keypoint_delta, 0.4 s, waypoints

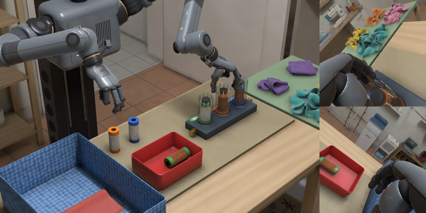R -161 912 1440, 0 100 0, 65 0 -76, 49, tips 17 14 123, 26 79 125, 6 80 125, -13 40 67. L 234 1005 1696, 0 100 0, -95 0 -32, 69, tips 17 -4 124, 27 -88 125, 6 -89 125, -13 -40 63. Base. Camera 1990, 0 54 84, 100 1 0

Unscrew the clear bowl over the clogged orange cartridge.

R500500500t500500500i500500500r500500500 L500501500508500568488500431t500499500i500500500m500500500r500500504 B500500500
